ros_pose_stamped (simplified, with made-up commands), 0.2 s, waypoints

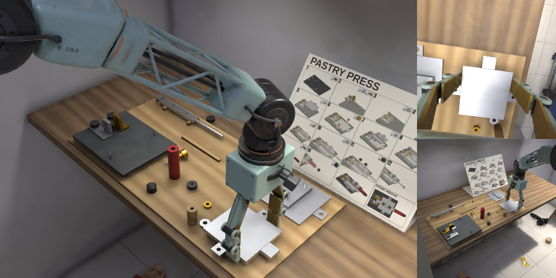R 959 -427 38, 0 0 -100, -100 1 0, 124. Base. Camera 382 -864 844, 56 57 -60, 71 -70 0
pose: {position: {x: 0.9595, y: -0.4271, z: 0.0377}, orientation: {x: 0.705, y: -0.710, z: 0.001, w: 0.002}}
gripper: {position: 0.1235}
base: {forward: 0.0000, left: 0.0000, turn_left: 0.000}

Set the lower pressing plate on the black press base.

pose: {position: {x: 0.9596, y: -0.4271, z: 0.0375}, orientation: {x: 0.704, y: -0.710, z: 0.002, w: 0.002}}
gripper: {position: 0.1135}
base: {forward: 0.0000, left: 0.0003, turn_left: 0.000}
